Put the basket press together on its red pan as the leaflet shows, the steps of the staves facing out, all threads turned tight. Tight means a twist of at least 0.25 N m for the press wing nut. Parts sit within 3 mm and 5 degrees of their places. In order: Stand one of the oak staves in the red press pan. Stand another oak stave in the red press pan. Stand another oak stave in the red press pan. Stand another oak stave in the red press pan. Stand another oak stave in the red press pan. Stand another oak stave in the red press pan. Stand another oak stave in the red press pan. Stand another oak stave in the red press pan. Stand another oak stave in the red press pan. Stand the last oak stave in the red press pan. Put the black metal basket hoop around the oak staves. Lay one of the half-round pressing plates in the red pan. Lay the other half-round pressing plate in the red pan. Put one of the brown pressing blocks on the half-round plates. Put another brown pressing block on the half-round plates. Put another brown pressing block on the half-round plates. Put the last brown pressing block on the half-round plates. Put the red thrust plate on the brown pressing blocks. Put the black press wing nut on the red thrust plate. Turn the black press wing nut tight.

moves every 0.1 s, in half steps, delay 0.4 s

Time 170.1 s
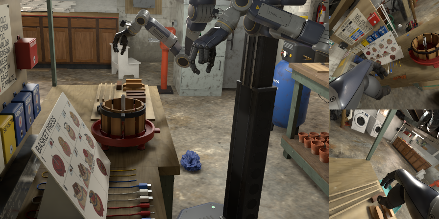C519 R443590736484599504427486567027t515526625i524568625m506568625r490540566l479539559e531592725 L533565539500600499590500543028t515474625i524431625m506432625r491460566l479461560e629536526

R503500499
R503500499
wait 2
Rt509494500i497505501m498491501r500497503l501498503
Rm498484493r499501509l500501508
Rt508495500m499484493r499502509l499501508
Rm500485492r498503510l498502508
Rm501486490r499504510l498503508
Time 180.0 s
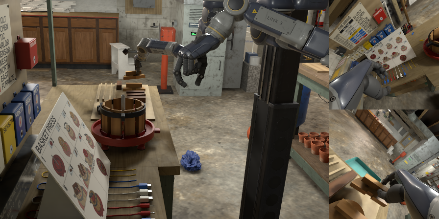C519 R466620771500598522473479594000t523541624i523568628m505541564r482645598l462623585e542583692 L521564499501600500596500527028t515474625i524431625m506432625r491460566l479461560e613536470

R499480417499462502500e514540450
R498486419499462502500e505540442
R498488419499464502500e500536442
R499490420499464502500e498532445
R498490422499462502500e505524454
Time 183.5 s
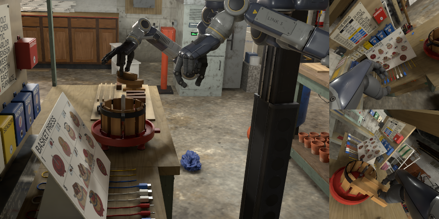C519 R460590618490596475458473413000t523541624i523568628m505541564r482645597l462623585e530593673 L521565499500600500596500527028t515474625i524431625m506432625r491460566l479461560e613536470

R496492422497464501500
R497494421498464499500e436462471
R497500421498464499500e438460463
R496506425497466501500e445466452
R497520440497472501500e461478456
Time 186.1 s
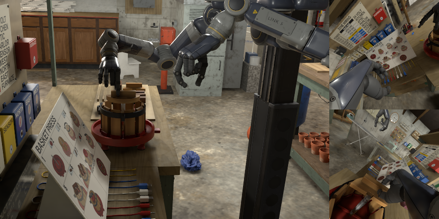C519 R458601577508596472514471405000t523541624i523568628m505541564r482645597l462623585e506583659 L521565499500600500596500527028t515474625i524431625m506432625r491460566l479461560e613536471

R503558502
R501550503
R501542503
R501532503
R502522504
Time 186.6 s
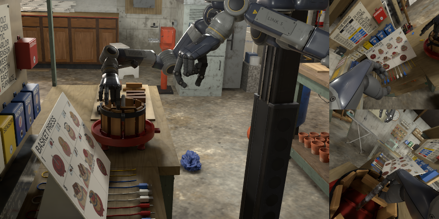C519 R458617577508596472514471405000t523541624i523568628m505541564r482645597l462623585e510587658 L521565499500600500596500527028t515474625i524431625m506432625r491460566l479461560e613536471

R502518504
R502516504
R502508501
R502502501
hold
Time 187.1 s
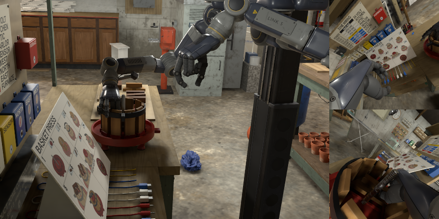C519 R458627577508596472514471405000t523541624i523568628m505541564r482645597l462623585e511589656 L521565499500600500596500527028t515474625i524431625m506432625r491460566l479461560e613536471

hold
Rt500499500i499489498r500500499
hold
Rr501500500
Rt501502499i499493498
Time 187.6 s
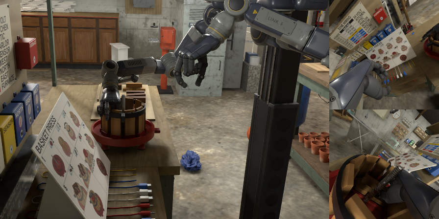C519 R458629577508596472514471405000t523541624i523568628m505541564r482645597l462623585e512589656 L521565499500600500596500527028t515474625i524431625m506432625r491460566l479461560e613536471

Rr500500501
Ri500497499
hold
hold
Rt502499500i500501500r500500499
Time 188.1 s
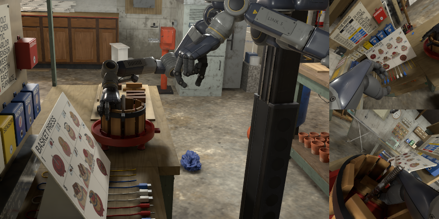C519 R458629577508596472514471405003t523534625i522563627m505541564r483646597l462623585e512589656 L521565499500600500596500527028t515474625i524431625m506432625r491460566l479461560e613536471

hold
Rt502499500
Rt502499500i500501500r500500501
Rr500500501
hold
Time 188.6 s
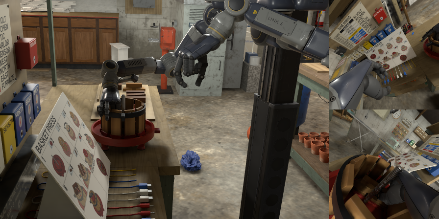C519 R458629577508596472514471405005t525533625i523565628m505541564r482645597l462623585e512589656 L521565499500600500596500527028t515474625i524431625m506432625r491460566l479461560e613536470

Rt501499500i500501500r500500499
Rr500501499
Rr500501499
Ri500501500
hold
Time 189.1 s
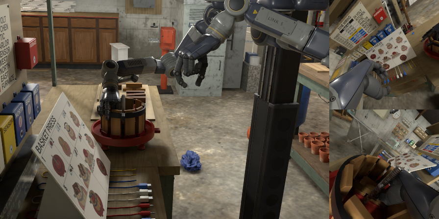C519 R458629577508596472514471405006t527532625i523567628m505541564r482645597l462623585e512589656 L521565498500600500596500527028t515474625i524431625m506432625r491460566l479461560e613536470

Rr500500499
Rt499490500r500502497
R501492503r499505493
R501478503498502499500t499492499r499505493
R501452503r499505493
R503426502t499500500r500499502e486484515
R503406502r501496505
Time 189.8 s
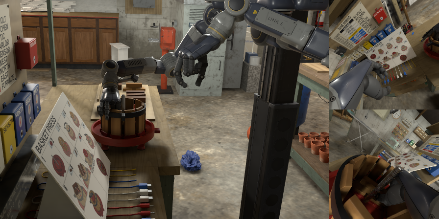C519 R458628577508596472514471405015t526525625i523569628m505541564r482647595l462623585e512589656 L521565499500600500596500527028t515474625i524431625m506432625r491460566l479461560e613536470

R502394501r501496506
R502388501t499501500r501496505
R502388504500500500500
R502388508500502500500r500498502e466460514
R503392518500508500500e471460520
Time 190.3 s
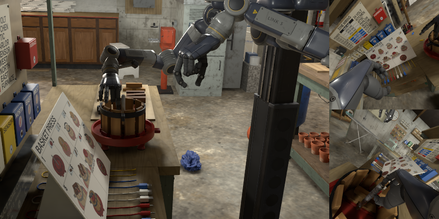C519 R458608577507595471513470405017t525523625i523569628m505541564r482647594l462623585e508585659 L521565499500600500596500527028t515474625i524431625m506432625r491460566l479461560e613536471

R507410539500518500500
R509436559500528500500
R510474572500534500500
R510504576500536500500
R510520576502538501500
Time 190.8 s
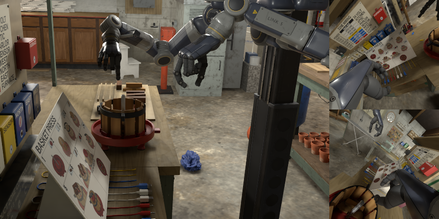C519 R458579581505596471506471405016t525523625i523569628m505541564r482645598l462623585e501576664 L521565498501600500596500527028t515474625i524431625m506432625r491460566l479461560e613536471

R508524575502538501500
R509524573502536501500e569536521
R509524573502536501500
R511524574503536499500
R510524576503536499500
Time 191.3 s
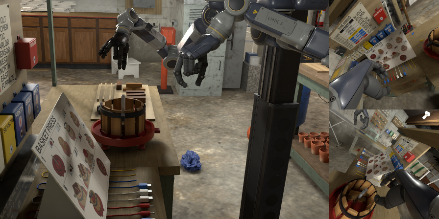C519 R459579602494596472473471408016t525523625i523569628m505541564r482645598l462623585e517586673 L521565499500600500596500527028t515474625i524431625m506432625r491460566l479461560e613536471

R508522575502538501500
R509522573503538499500
R509522573503536499500
R509524573503536499500
R508524575503538499500
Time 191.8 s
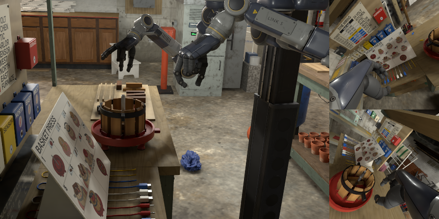C519 R461586622484596476443472423016t525523625i523569628m505541564r482645598l462623585e536595672 L521565499500600500596500527028t515474625i524431625m506432625r491460566l479461560e613536470

R508524575503538499500
R509522573503536499500
R508522572503536499500
R507522574503538499500
R508524575503538499500
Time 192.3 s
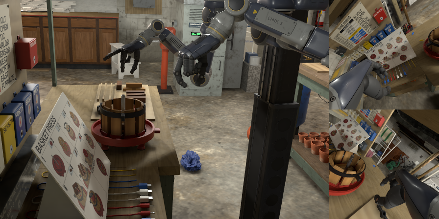C519 R462592643478596485419473448016t525523625i523569628m505541564r482645598l462623585e549602663 L521565499500600500596500527028t515474625i524431625m506432625r491460566l479461560e613536470

R508524575503538499500
R507524574503538499500
R507522574503538499500
R507522574501538498500
R507524574501538498500
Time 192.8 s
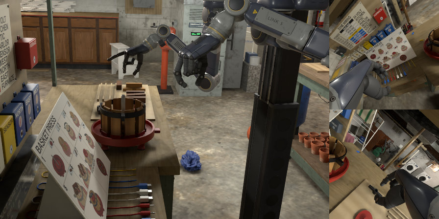C519 R463599663475597495406474479016t525523625i523569628m505541564r482645598l462623585e556604652 L521565499500600500596500527028t515474625i524431625m506432625r491460566l479461560e613536470

R507524574503536499500
R507522574503536499500
R508522575501538498500
R507522574501538498500
R507524574503538499500
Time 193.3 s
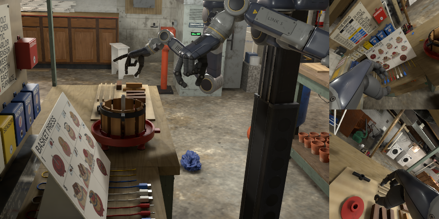C519 R464606684476597505404476513016t525523625i523569628m505541564r482645598l462623585e557605648 L521565499500600500596500527028t515474625i524431625m506432625r491460566l479461560e613536470

R507524574503538499500
R507524574500538500500
R505522576500538500500
R505522576501538498500
R507522574501538498500
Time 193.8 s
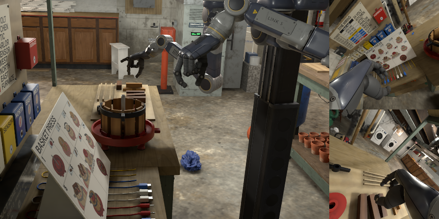C519 R466612704481597514414477546016t525523625i523569628m505541564r482645598l462623585e556605650 L521565499500600500596500527028t515474625i524431625m506432625r491460566l479461560e613536470

R505524573501536498500e485492536
R507524574501536498500e483490539
R505522576501538498500e478488540
R507522574501538498500e473484540
R507522574501538498500
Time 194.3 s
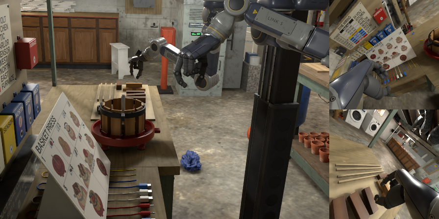C519 R467619725488597519435478573016t525523625i523569628m505541564r482645598l462623585e552603658 L521565499500600500596500527028t515474625i524431625m506432625r491460566l479461560e613536470

R505524576501538498500
R506528571500536500500
R505536554500528500500
R504540535500518500500
R504526516
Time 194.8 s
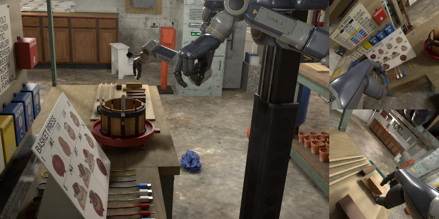C519 R468625746498598522465479591016t525523625i523569628m505541564r482645598l462623585e544598669 L521565499500600500596500527028t515474625i524431625m506432625r491460566l479461560e613536470

R503508502502502501500
hold
hold
hold
hold
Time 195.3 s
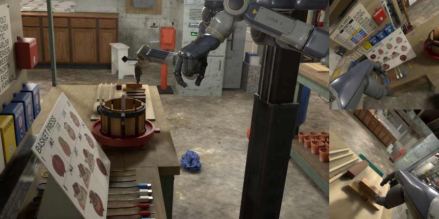C519 R468633755501598522479479595016t525523625i523569628m505541564r482645598l462623585e539595674 L521565499500600500596500527028t515474625i524431625m506432625r491460566l479461560e613536470

hold
R503500499
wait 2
R502514501
R503528502498500499500
R503532502
R502526501
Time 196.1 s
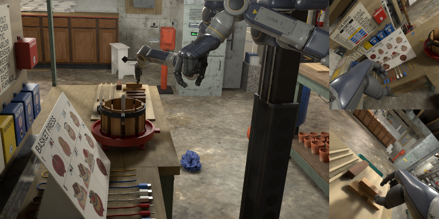C519 R468633754501597522479478595016t525523625i523569628m505541564r482645598l462623585e539596673 L521565499500600500596500527028t515474625i524431625m506432625r491460566l479461560e613536470

R501516498
hold
hold
hold
Rt500504500i498489497
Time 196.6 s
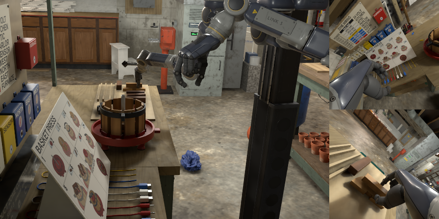C519 R469640755501598521479479596016t525523625i523569628m505541564r482645598l462623585e539596673 L521565499501600500596500527028t515474625i524431625m506432625r491460566l479461560e613536470

Rt499517500i498485497
Ri499486497
Rt499513499i499489497
Rt500520495i499486496
Rt499524492i499485495
Rt498525491
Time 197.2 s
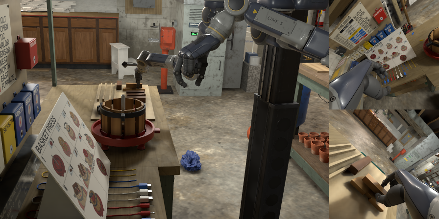C519 R468640754501598522479479595004t524531626i521560627m505541564r482645598l462623585e539596673 L521565499500600500596500527028t515474625i524431625m506432625r491460566l479461560e613536470

Rt498525492
Rt498525491
Rt501524491
hold
hold
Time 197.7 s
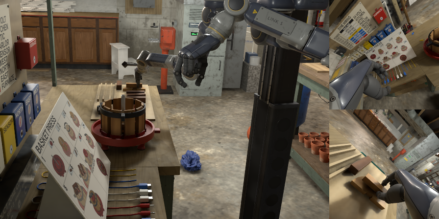C519 R469640754501598521479479596001t522536626i522563627m505541564r482645598l462623585e539596673 L521565499500600500596500527028t515474625i524431625m506432625r491460566l479461560e613536470

R501472498
R500444493
R498422480e505500503
R495412462502498501500
R494414445
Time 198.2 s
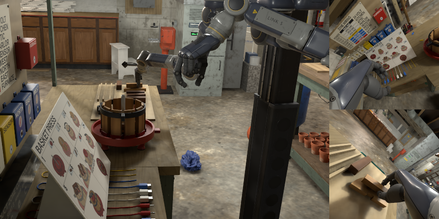C519 R468638754501598521479479595001t521537626i522564628m505541564r482645598l462623585e539596673 L521565499501600500596500527028t515474625i524431625m506432625r491460566l479461560e613536470

R491424429500498500500
R486436419499498502500
R484448411501498503500
R485460405502498501500
R485466402500498500500e496506484
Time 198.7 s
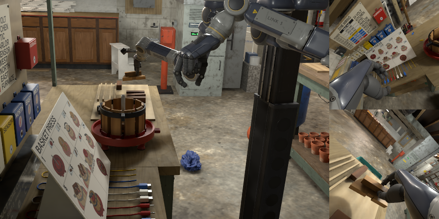C519 R467617742500597523478478595000t521537626i522564628m505541564r482645598l462623585e539597671 L521565499500600500596500527028t515474625i524431625m506432625r491460566l479461560e613536470

R485470402499498502500e493504489
R485470402501498503500
R483472401
R484472399500496500500
R483472401
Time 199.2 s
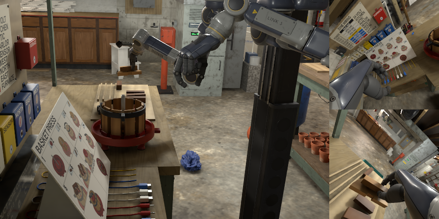C519 R462606717498597523476477594000t521537626i522564628m505541564r482645598l462623585e538599665 L521565499501600500596500527028t515474625i524431625m506432625r491460566l479461560e613536470

R483472401501498503500
R483472401501498503500
R485472402501498503500e458484493
R485472409e455484485
R485474416500498500500e461494448
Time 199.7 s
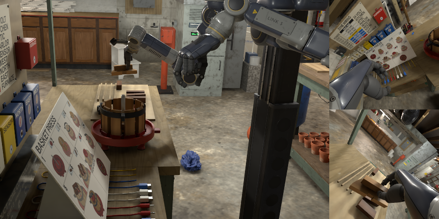C519 R458598689496597524474475593000t521537626i522564628m505541564r482645598l462623585e532599661 L521565499501600500596500527028t515474625i524431625m506432625r491460566l479461560e613536470

R485476416500496500500e470502411
R487476413501496503500e476502397
R489478418e481496404
R491480429e485490421
R492486451e491490445
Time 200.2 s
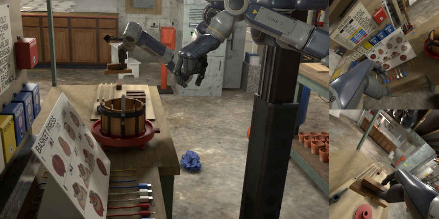C519 R454591665494597525472474593000t521537626i522564628m505541564r482645598l462623585e522596649 L521565499501600500596500527028t515474625i524431625m506432625r491460566l479461560e613536470

R496494479500498500500
R501498498
hold
hold
hold
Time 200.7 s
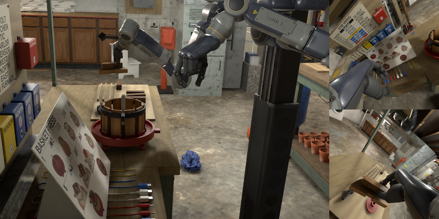C519 R451587648493596526472473592000t521537626i522564628m505541564r482645598l462623585e519595632 L521565498500600500596500527028t515474625i524431625m506432625r491460566l479461560e613536471

hold
R501498503
hold
hold
hold
B498503498
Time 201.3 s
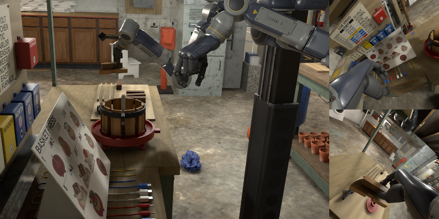C519 R451587648493596525471474592000t521537626i522564628m505541564r482645598l462623585e519595632 L521565499500600500596500527028t515474625i524431625m506432625r491460566l479461560e613536471

B493512491
B485524481
R510494495501500503500 B479536472
R512490491 B474545466
B472548464
B474545466
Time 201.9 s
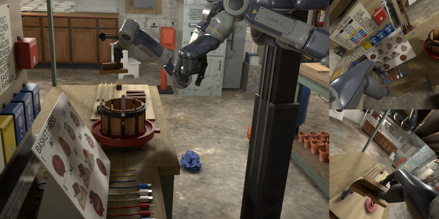C519 R454588650494597525473474593000t521537626i522564628m505541564r482645598l462623585e525595630 L521565498501600500597499525028t515474625i524431625m506432625r491460566l479461560e614536466

B479537471
B485526479
B492513489
hold
hold
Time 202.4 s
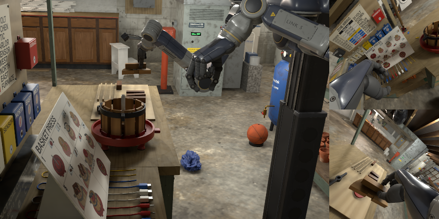C519 R483586644495596527485473595000t521537626i522564628m505541564r482645598l462623585e549595618 L531565486500600500599500513028t515474625i524431625m506432625r491460566l479461560e616536444

hold
hold
hold
hold
hold
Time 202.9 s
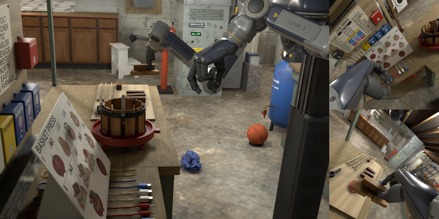C519 R487588646497596526488474596000t521537626i522564628m505541564r482645598l462623585e552595617 L530565486501600499600499510028t515474625i524431625m506432625r491460566l479461560e616536441

hold
hold
R493502477e495496481
R483504447e490492459
R476506424501502503500e488486443
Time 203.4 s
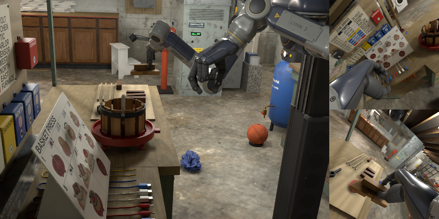C519 R488587644496596527488473596000t521537626i522564628m505541564r482645598l462623585e552595616 L531565484500600500599500510028t515474625i524431625m506432625r491460566l479461560e617536441

R470506414502502504500e486482438
R470508411e486478438
R468508413501500503500e485474440
R468508413e484468441
R470508414501502503500e483464443
